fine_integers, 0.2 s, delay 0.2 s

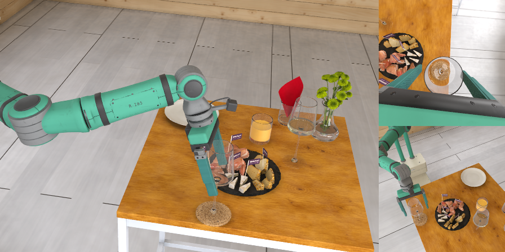R 852 -182 139, 33 -2 -95, -9 -100 0, 128. Camera 890 -1246 947, -10 84 -53, 99 15 6
85159,-18241,13875,30854,-1346,5186,12800

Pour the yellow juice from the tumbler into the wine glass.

85234,-18221,17383,30853,-1344,5189,12800
